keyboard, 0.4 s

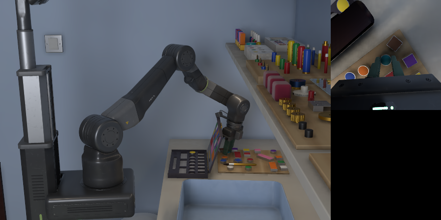R 265 705 1960, -18 97 14, 60 0 80, 26. Base. Camera 731, 0 25 97, 100 2 0

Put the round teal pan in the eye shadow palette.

> d17 r30 w7 k1 e1 x26
